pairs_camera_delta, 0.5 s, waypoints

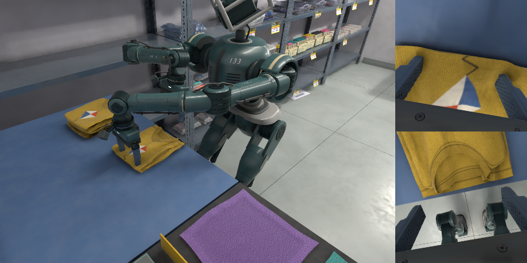R -101 -70 1015, -16 90 41, -68 -40 61, 102. L -242 84 941, 0 83 55, -68 -41 62, 96. Base. Camera 1416, 0 -83 -56

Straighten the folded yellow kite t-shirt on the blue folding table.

R: position x=+0 y=+0 z=+0 | L: position x=+14 y=-6 z=+12 rotation rx=+0.0 ry=+0.2 rz=-0.1 grip=+1 | base forward=+0 left=+0 turn_left=+0.0
